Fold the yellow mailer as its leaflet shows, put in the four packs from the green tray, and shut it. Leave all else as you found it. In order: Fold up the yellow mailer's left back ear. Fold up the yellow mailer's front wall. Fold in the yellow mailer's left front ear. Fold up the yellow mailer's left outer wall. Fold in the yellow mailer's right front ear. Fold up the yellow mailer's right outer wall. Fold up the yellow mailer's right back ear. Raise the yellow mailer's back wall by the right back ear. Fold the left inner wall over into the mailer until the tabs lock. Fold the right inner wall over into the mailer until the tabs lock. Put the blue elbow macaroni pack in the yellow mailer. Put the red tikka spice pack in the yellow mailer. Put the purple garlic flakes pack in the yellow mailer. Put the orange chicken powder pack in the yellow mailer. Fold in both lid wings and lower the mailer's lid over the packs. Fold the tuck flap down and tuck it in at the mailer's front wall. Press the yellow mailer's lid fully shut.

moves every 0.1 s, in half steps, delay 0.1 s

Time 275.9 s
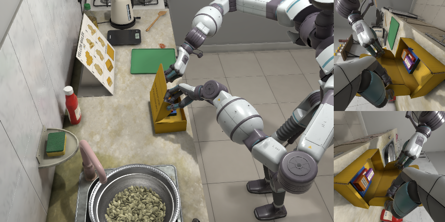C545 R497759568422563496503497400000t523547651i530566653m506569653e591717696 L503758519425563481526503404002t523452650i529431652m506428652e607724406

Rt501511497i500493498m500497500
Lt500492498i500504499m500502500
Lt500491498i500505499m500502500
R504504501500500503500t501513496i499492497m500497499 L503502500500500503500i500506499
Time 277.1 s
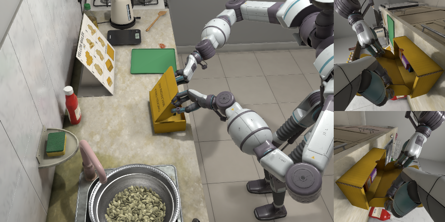C545 R504766569407535493505493400000t523547652i530565654m506567653e606739698 L510764520409535479525507403000t523451651i530433653m506432653e619742406

R514528501498500529500 L518528503497500528500t501487496i499508497m500503499
R514528501498502529500 L515528504497500528500
R514528501498502526500 L513526503495500526500
R510524503497500520500 L509522502497500520500
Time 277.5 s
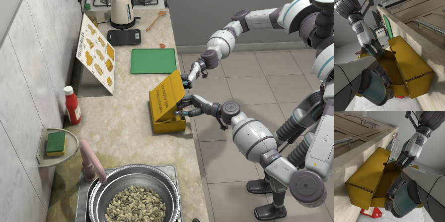C545 R506770569402517493506492401000t523547652i530565654m506567653e619757695 L512769520404516478523508403000t523451652i529432653m505432653e628755408

R506514502499500512500 L506514502499500512500
hold
Rm500499500
hold
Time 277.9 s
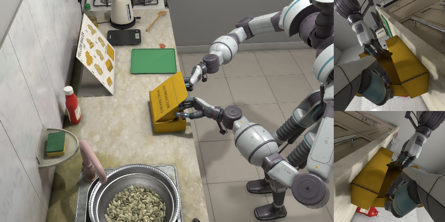C545 R507771570401512492506491401000t523547652i530565654m506567653e623762694 L513770520403511478523509403000t523451652i529432653m505432653e630758410

Rt501514495i500491496m500498499 Lt501492497i500505498m500501499
L500500500t500499500i500501500m500501500
L501500498t500501500i500499500m500499500
hold
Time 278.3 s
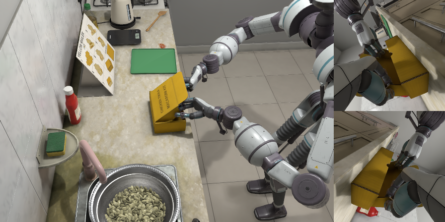C545 R507772570401512493506491401000t523547652i530565653m505567653e623762694 L513770520403511478523509403001t522453652i529432654m505432654e630758409

L500500497t500500499i500499500m500499500
L500500497t500500499i500498500m500498500
L502500497t500503500i500496500m500496500
Lt500509501i500491501m500491501
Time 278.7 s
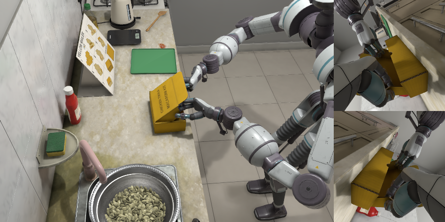C545 R507772570401511493506491401000t523547652i530565653m505567653e623762694 L514770520403511478523509403006t522456652i529430653m505429653e631758409

L508498499t500514501i500487501m500488501
L524496501t499515501i500486501m500487501
L542496504t499512500i500487500m500488500e516496489
L555494504t500510500i500488500m500488500e520496487
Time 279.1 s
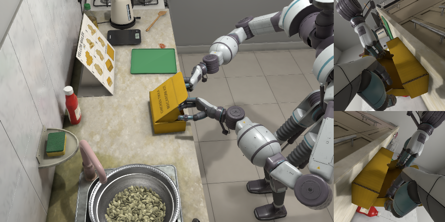C545 R507772570401511493506491401000t522547652i530565653m505568653e623762694 L519770520403511478523509403038t521472653i529413654m505414655e633758408

L558492504t500510500i500489500m500489500e524498488
Rt502513496i499492497m501498500 L552494505t500511500i500489500m500489500e522500491
Rt502512496m501499500 L539494505t500511500i500489500m500489500
Rt502510497i499494497 L519498502t500511500i500489500m500489500
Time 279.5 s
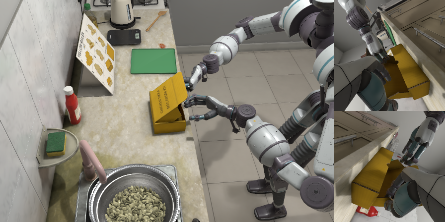C545 R507771570401511493506491401000t522547652i529565653m506568654e623762694 L530768521403511478523509403066t521485653i529399654m505399655e638757405

Rt502512497i500492497 Lt500511500i500489500m500489500
Rt502514495i500491496m500498499 Lt500511500i500489500m501489500
Rm500497499 Lt500511500i500490500m501490500
Rt503515495i499489496m500496499 Lt500511500i500490500m500490500
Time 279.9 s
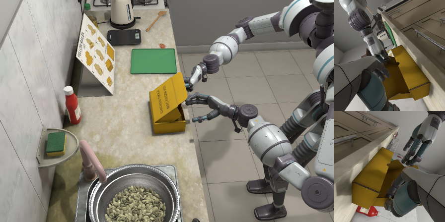C545 R507771570401511493506491401000t523547652i530565653m506568654e623762694 L531768521403511478523509403094t521499653i529384655m506385655e638757405

Lt500509500i500493500m500492500
Lt500505500
hold
L501498488501498496500t500496500i500504500m500504500
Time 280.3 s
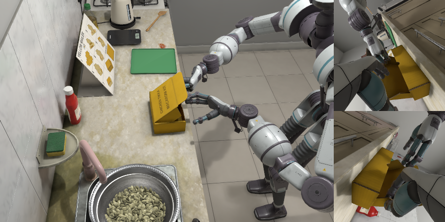C545 R507772570401511493506491401000t522547652i529564654m506568654e623762694 L531768521403511478523509403110t521508653i530377655m506377655e638757405

L503496470501494488500t500497501i500502501m500501500
L505490444502490481500t500491501i500505501m500503500
L508484418502486474500t500499500i500502500
L509480403504482468500t500499500i500501500m500501500
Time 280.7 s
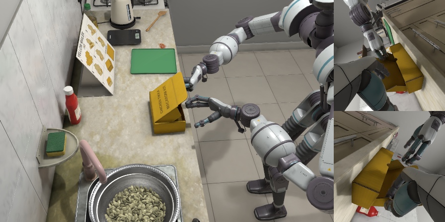C545 R507771570401511492507491401000t522547652i529564654m506568654e623762694 L532767509407524472531507405099t521501654i530382655m506380655e641748398

L507482402504480465500t500493501i500504501m500504500e521406450
Rt503510497i501493498m500499500 L499482413503482467500t500501499i500500499m500501500e510414460
L485480431504482468500t500498500i500501500m500501500
Rt503511496i500493497m500498499 L468480453506480466500t500506499i500496499m500499500
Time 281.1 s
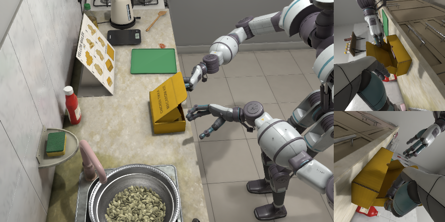C545 R507772570401512493506491401000t523546653i530564654m506568655e623762694 L533764490421547461544501410097t521500654i530383655m506382655e644730390

Rt502514495i499492496 L452472473504480465500t500503500i500498500
Rt502511497i499493497 L441472488504482465500t500502499
L436472499504482465500
Rt503512496i500492497 L432472503504482465500
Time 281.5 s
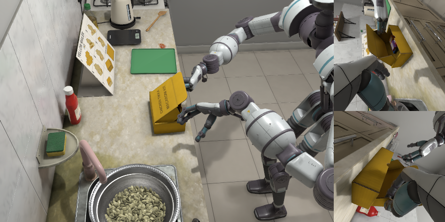C545 R507771570401511493506491401000t522547653i529565654m506568654e623762694 L522759486441566453555491417101t521502653i530381655m506382655e629727394

Rt503514495i500491496m500497499 L431472505503482467500
Rt503516494i500490495 L432472503504480468500e407482552
L432474503506480466500
L432476506504482465500
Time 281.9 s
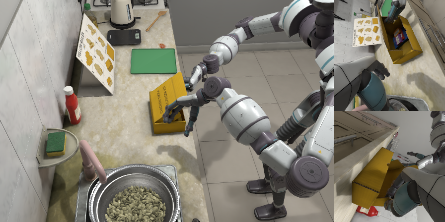C545 R507771570401511493506491401000t523547652i530565653m506568655e623762693 L508753486467580450563479425101t521502653i530381655m506382655e608723405

Rt503513495i500490496 L435482513503482467500
Rt503515495i500489496m500496499 L438488525503482470500
L440496539503482470500
L446510557503482470500
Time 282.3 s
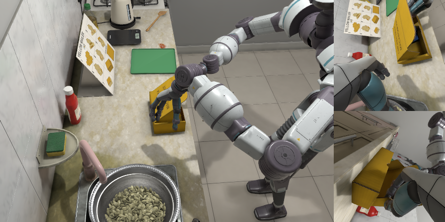C545 R507771570401511493506491401000t523547652i530564654m506568655e623762693 L496751491495586450565465433101t521503653i530381655m506382655e589721421

L453524578503482470500e419494602
L459534592503484470500e425496611
L460536598502484471500
L460536598503484472500
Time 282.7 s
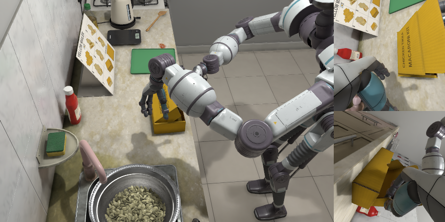C545 R507771570401511493506491401000t523547652i530564654m506568655e623762693 L487757509522586454563451440101t521503653i530381655m506382655e572720445

Rt503514495i499491496m500497499 L463540595503484472500
Rt504516494i499490495 L467536583503486477500
L474526563502490481500
L484516538501494488500
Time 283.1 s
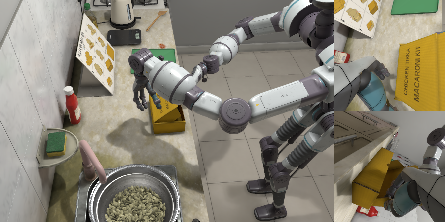C545 R507772570401511493506491401000t523547652i530565653m505568655e623762693 L481764528544580459558440445101t521503653i530381655m506382655e562719471

Ri499489496 L495506514
hold
L500500497500500503500
hold
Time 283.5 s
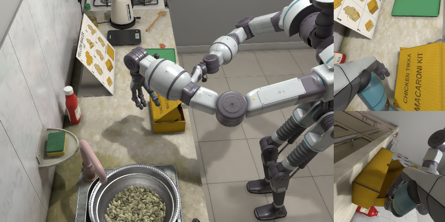C545 R507771570401511493506491401000t523547652i530565654m505568655e623762693 L480765529545580460558440445101t521503653i530381655m506382655e561719474

Rt503513496i500491496
Rt503510497i500493497m501498499 L503508502
Rt503512496i499492497 L509520504
Rt503514495i499490496m500497499 L514530508
